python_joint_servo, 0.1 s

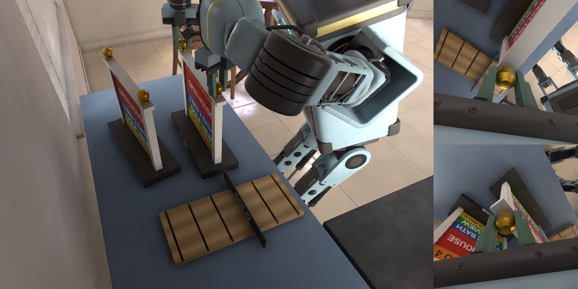R joints 139 30 -105 103 -65 84 -15, 451 -113 313, 0 2 -100, -100 10 0, 28. L joints 142 40 -101 124 115 -86 32, 358 150 313, 0 1 -100, -74 -67 -1, 28. Torso joints 458. Base. Camera 407 818 761, -5 -71 -70, -100 7 0
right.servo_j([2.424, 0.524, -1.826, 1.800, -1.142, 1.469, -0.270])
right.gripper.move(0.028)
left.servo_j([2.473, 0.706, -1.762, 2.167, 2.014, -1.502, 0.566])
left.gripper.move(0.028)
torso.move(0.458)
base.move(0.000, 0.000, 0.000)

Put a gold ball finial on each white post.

right.servo_j([2.476, 0.513, -1.888, 1.802, -1.104, 1.427, 0.119])
right.gripper.move(0.000)
left.servo_j([2.419, 0.712, -1.699, 2.170, 1.993, -1.545, 0.136])
left.gripper.move(0.000)
torso.move(0.457)
